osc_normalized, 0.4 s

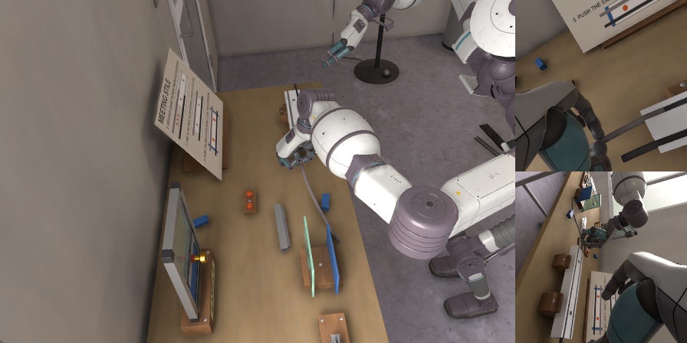R 575 -355 202, 68 -14 -71, 35 92 15, 47, tips 22 11 154, 22 104 155, 9 55 93. L 718 5 54, -31 -5 -95, -94 -13 31, 0, tips 25 -46 134, 28 -68 135, 9 -56 79. Base. Camera 810 964 1024, 3 -70 -71, -99 5 -10

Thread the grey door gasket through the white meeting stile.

[0.000, 0.000, 0.000, 0.000, 0.000, 0.000, 0.19, 0.000, 0.000, 0.000, 0.000, 0.000, 0.000, 0.000, 0.000, 0.000, 0.027, -0.248, 0.015, 0.045, 0.031, -0.039, 1.00, -0.004, 0.008, 0.002, -0.006, -0.014, 0.008, 0.000, 0.000, 0.000, 0.000, 0.000, 0.000]
